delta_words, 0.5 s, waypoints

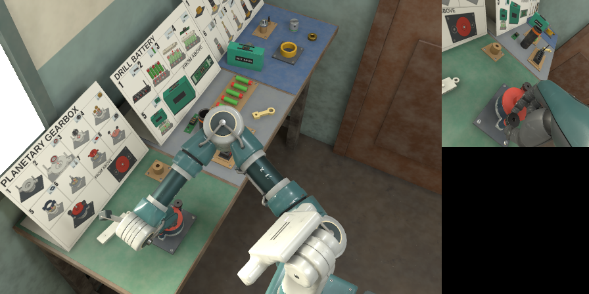R -192 1175 573, -2 100 0, 38 1 93, 10, tips 15 29 124, 15 63 126, 6 45 63, -11 42 56, -22 42 51. Base. Camera 1265, -1 81 59, 100 2 0

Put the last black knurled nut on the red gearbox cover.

R right 3 down 2 near 1 tipnear 1 cw 60 close 10t503517495i502483495m500500500r500500500l500500500 B500500500
